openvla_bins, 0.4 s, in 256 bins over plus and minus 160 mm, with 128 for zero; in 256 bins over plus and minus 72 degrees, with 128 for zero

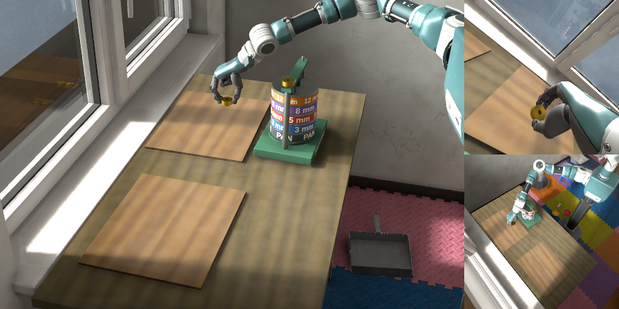R -17 -168 1962, -1 84 54, -97 -14 20, 27, tips 15 24 124, 24 66 125, 6 65 125, -10 42 56, -22 41 51. Base. Camera 1052, 0 -84 -54

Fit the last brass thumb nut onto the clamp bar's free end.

127 128 129 128 128 128 33 128 128 128 128 128 128 128 128 128 128 128 128 128 128 128 117 175 123
